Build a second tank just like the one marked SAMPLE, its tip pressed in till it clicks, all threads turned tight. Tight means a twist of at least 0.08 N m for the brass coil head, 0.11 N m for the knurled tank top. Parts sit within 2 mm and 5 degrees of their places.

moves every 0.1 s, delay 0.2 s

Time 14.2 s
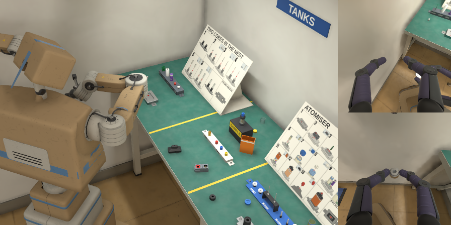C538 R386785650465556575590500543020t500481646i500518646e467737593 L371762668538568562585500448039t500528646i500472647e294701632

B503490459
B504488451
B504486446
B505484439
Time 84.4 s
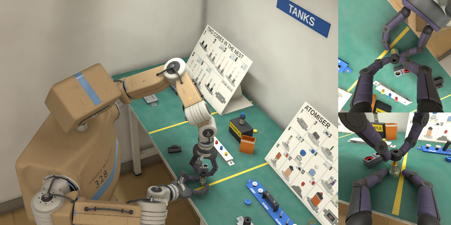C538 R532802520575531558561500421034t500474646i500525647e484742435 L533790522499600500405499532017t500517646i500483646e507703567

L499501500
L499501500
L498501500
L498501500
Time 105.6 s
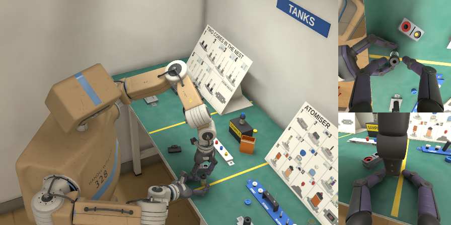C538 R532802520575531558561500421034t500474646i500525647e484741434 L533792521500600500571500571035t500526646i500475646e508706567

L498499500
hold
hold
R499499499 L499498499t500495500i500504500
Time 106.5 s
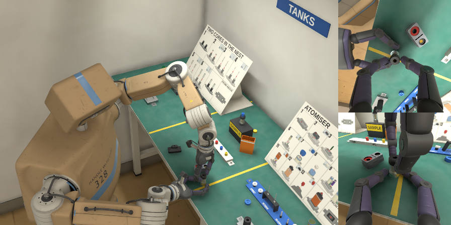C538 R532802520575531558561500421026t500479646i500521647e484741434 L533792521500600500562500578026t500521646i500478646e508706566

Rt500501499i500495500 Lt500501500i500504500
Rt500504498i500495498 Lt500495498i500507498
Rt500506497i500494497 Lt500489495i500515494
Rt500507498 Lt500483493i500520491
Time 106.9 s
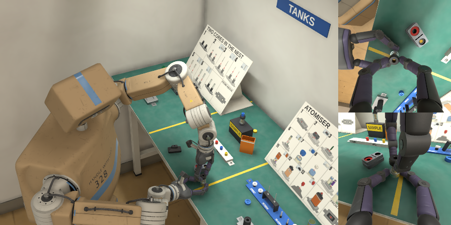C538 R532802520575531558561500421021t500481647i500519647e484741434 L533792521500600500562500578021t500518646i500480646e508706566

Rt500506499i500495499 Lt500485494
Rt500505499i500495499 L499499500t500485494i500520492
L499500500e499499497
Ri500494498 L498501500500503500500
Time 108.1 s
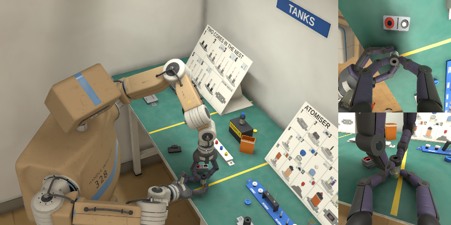C538 R532802520575531558561500421020t500482647i500518646e484742434 L533793521500600500600500494017t500516645i500482645e505700565

L498502501500532500500
L499502502500514500500
hold
hold
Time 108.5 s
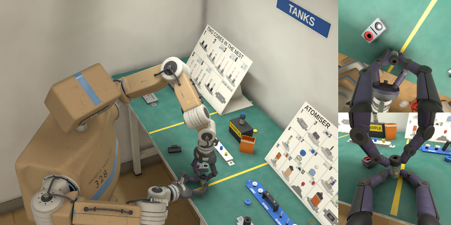C538 R532802520575531558561500421020t500482647i500518646e484741434 L533793520500600499581500442017t500516645i500483645e505699564

Rt500506498i500493498 Lt500483493i500523490
Rt500510496i500488496 Lt500482492i500525489
Rt500511496i500487495 L498503501
Ri500487495 L498504501501501500500t500481492
L499504501501510500500
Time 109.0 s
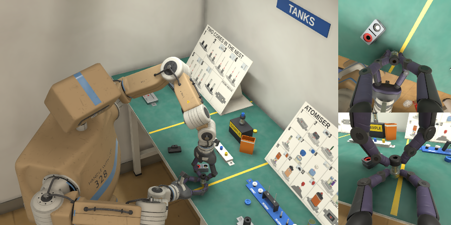C538 R532802520575531558561500421019t500482646i500518646e484742434 L533793520500600499580500440017t500516645i500483645e505699564

Ri500487496 L499503502501520500500
Rt500512495i500486495 L499503502500525500500e503505501
Rt500511496i500487496 L498503502500526500500
Rt500512495i500486495 L499503502500526500500
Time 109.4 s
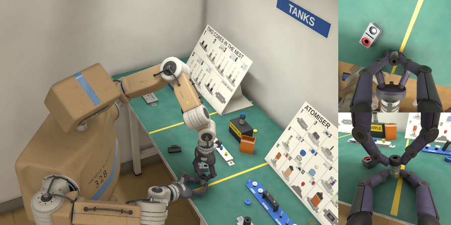C538 R532802520575531558561500421019t500482646i500517646e484742434 L533793520500600500564500423017t500516645i500483645e505699564

Rt500514495i500483494 L499503502501526500500e502505499
Rt500512495i500486495 L499503501500527500500
Rt500514495i500484494 L499503501500526500500
Rt500516494i500481493 L499503502500526500500e502504499
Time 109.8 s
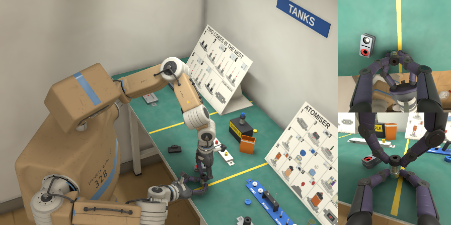C538 R532802520575531558561500421018t500482646i500517646e484742434 L533793520500600499531499405017t500516645i500483645e505699564

Rt500518492i500478491 L499503501501526500500e504507500
Rt500520491i500476489 L500503501501527500500
Rt500522490i500474488 L500503501500527500500
L499503501500526500500
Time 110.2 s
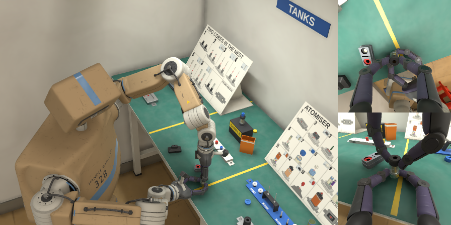C538 R532802520575531558561500421018t500482647i500516646e484742434 L533793521500600500499500400017t500516645i500483645e505700564

L499503502500527500500e502504500
L499503501500527500500
L500503501500525500500
L500503501501516500500
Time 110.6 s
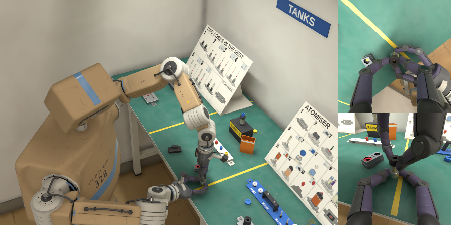C538 R532802520575531558561500421017t500482647i500516645e484742434 L533793521500600499462499408017t500516645i500483645e505699564

hold
hold
hold
Rt500511496i500487496 L499500502t500490496i500513495
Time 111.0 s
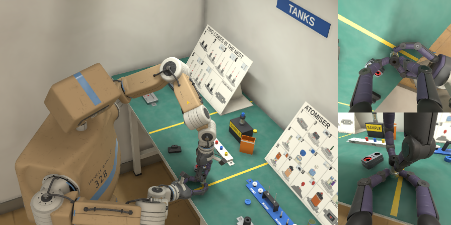C538 R532802520576531558561500420017t500482647i500516645e484742434 L533793520499600500446499416017t500516645i500483645e504699563

Rt500499500i500499500 L499498502t500499500i500501500
Rt500498500i500502500 L499497501t500502500i500498500
Rt500496500i500504500 Lt500504500i500496500
Rt500493499i500508500 Lt500507500i500494500
Rt500493499i500508501 Lt500508500i500494501
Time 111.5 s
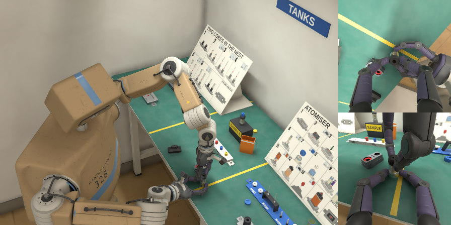C538 R532802520575531558561500421023t500479647i500518646e484742434 L533793521499600500446500416023t500519646i500480646e504698563

Ri500505501 Lt500505500i500497501
hold
R499498499t500493499i500505500 L499497500i500499500
R497492498i500505500 L499492500500500499500
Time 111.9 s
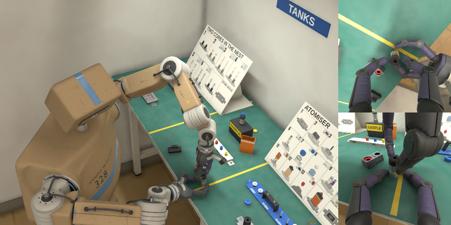C538 R532802520575531558561500421036t500473646i500525646e484741434 L533793521499600500445500416035t500526646i500475647e504698563

R494486496t500497500 L500486501499500498500
R492478494500501500500t500501501 L502480509495499492500
R491471493499502502500t500502501 L505476518492498485500t500496500i500505500
R492465489498505505500e498476479 L509480530491498483500
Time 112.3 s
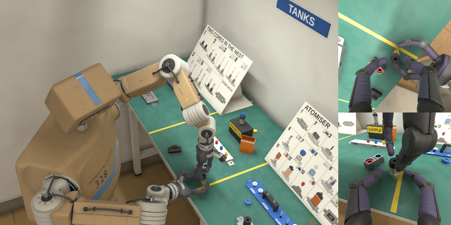C538 R531799518575531558561500421046t500467645i500529647e485739433 L534789521502600499445500416035t500526646i500474646e503696564

R493462484497507507500t500501500e497471481 L514487537491498483500t500496500e494503561
R493462476496509508500e495472483 L518494542490498484500i500503500e494516565
R492464464496510508500e494475485 L520499548490498484500t500496499i500505498e491526570
R490470453496511508500e493472487 L520503551491498484500t500499500i500502500e488540572
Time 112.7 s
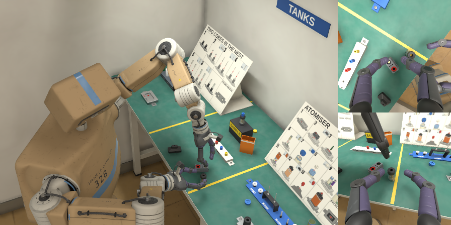C538 R527785513577538552555502417044t500469646i500530647e484729426 L539782534526595486448501414026t500522646i500479646e500692586

R489477449496512508500e490465491 L519507550491498484500t500497499i500505499e481548568
R489483447495512508500e487459493 L519509545491498484500t500500501i500501500e474546559
R488489446495513508500e484462490 L516511539491498484500t500501501i500498501e471545549
R489495449495513508500e484466491 L512512530493498487500e473541536
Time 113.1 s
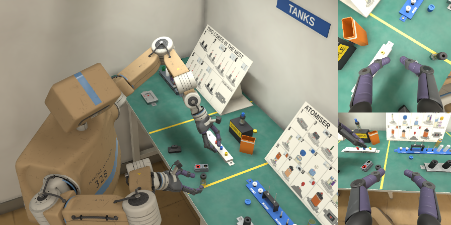C538 R523774494578549538542503409044t500469646i500530647e480717419 L549784555547584473451500413020t500519645i500483646e494707616

R490501456495512508500e484470496 L507512521496498491500e480532523
R492505464496510506500e489479499 L505508513498499495500e488518512
R493508473497508505500e495492499
R496507484498505503500e500500499 L500499500499500499500
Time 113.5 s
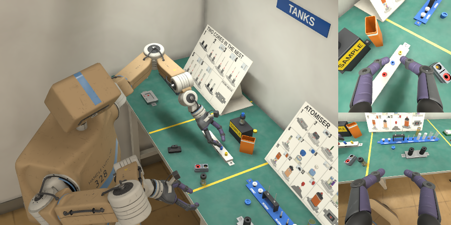C538 R519773473578559522526501403044t500469646i500530647e472700415 L555790567561573468453501412023t500521646i500481647e482725634

R497504493
hold
hold
hold
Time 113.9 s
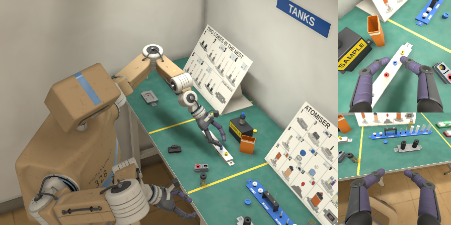C538 R518775469577561517522500402044t500469646i500530647e472700415 L555790567561572467453500412023t500521646i500481647e481726634

hold
L498498499
L498498498
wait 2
L499498499
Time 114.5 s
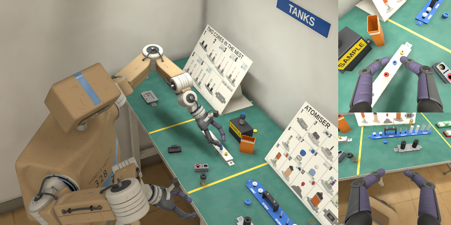C538 R518775469577562517522500402044t500469646i500530647e472700415 L555790567561572467453500412023t500521646i500481647e481726634

hold
L499499499
L499504500
L499509501
L499512501
L499512500t500499500i500501500
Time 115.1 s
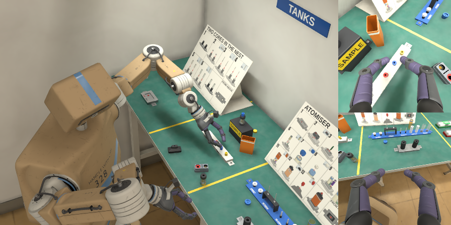C538 R518775469577562517522500402044t500469646i500530647e472700415 L555791567561572467453500412023t500521646i500481647e481726634

L499510499t500495498i500507498
L498508499t500499500i500501500
L499504500t500494498i500508497
Lt500500501i500498501
